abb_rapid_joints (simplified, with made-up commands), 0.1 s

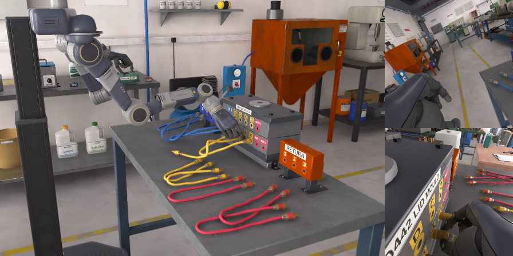R joints -6 40 4 55 -45 -75 113, 661 -298 929, 51 -4 -86, -10 -100 -1, 2, tips 16 36 123, 23 62 127, 6 45 62, -10 43 56, -22 42 51. L joints 33 32 39 110 40 -111 -36, 395 452 1106, 37 -20 -91, -93 -17 -34, 19, tips 15 -23 124, 15 -71 125, 6 -43 74, -10 -40 66, -21 -39 60. Torso joints 679. Base. Camera -115 -1568 1445, 39 87 -31, 91 -41 0
T_ROB_R: MoveAbsJ [-6.3,39.8,4.1,55.2,-45.0,-75.3,112.8], v10, fine, tool0;
T_ROB_R: g_MoveTo 2.4;
T_ROB_R: Set_thumb [16.1,36.1,123.4];
T_ROB_R: Set_index [22.8,62.0,127.2];
T_ROB_R: Set_middle [6.3,45.0,62.0];
T_ROB_R: Set_ring [-10.0,43.0,55.7];
T_ROB_R: Set_little [-21.8,41.9,50.9];
T_ROB_L: MoveAbsJ [33.4,31.6,39.1,110.4,39.6,-111.0,-35.5], v10, fine, tool0;
T_ROB_L: g_MoveTo 19.3;
T_ROB_L: Set_thumb [14.7,-23.1,124.0];
T_ROB_L: Set_index [15.0,-71.5,125.3];
T_ROB_L: Set_middle [6.2,-43.3,74.0];
T_ROB_L: Set_ring [-9.7,-39.9,66.0];
T_ROB_L: Set_little [-21.0,-38.7,59.9];
Set_torso [679.2];
Set_base [0.0,0.0,0.0];

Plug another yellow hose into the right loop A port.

T_ROB_R: MoveAbsJ [-6.4,39.8,4.0,55.4,-45.0,-75.0,112.8], v30, fine, tool0;
T_ROB_R: g_MoveTo 0.0;
T_ROB_R: Set_thumb [15.1,58.2,113.9];
T_ROB_R: Set_index [20.1,34.7,115.2];
T_ROB_R: Set_middle [6.3,45.1,61.9];
T_ROB_R: Set_ring [-10.1,43.3,55.5];
T_ROB_R: Set_little [-21.3,41.5,51.3];
T_ROB_L: MoveAbsJ [33.4,31.6,39.1,110.3,39.6,-111.0,-35.5], v10, fine, tool0;
T_ROB_L: g_MoveTo 19.4;
T_ROB_L: Set_thumb [14.8,-23.0,124.1];
T_ROB_L: Set_index [14.9,-71.5,125.2];
T_ROB_L: Set_middle [6.1,-43.5,73.7];
T_ROB_L: Set_ring [-9.8,-39.9,65.9];
T_ROB_L: Set_little [-20.7,-38.6,59.9];
